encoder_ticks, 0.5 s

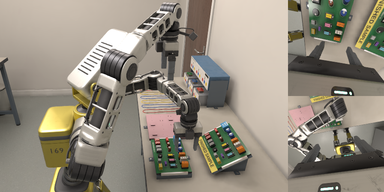R joints 160 -12 -130 48 -8 110 -132, 338 52 476, 0 0 -100, 0 -100 0, 110. L joints 96 17 -91 93 96 -90 -17, 432 17 132, 1 0 -100, 100 -5 1, 71. Torso joints 414. Base. Camera 149 -753 793, 11 88 -46, 99 -12 1
3874,1906,566,2598,1962,3294,546,110,3145,2245,1012,3103,3139,1021,1852,71,414,0,0,2048

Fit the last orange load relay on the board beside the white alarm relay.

3874,1907,566,2601,1962,3291,546,110,3188,2271,1040,3225,3190,994,1952,110,415,0,0,2048
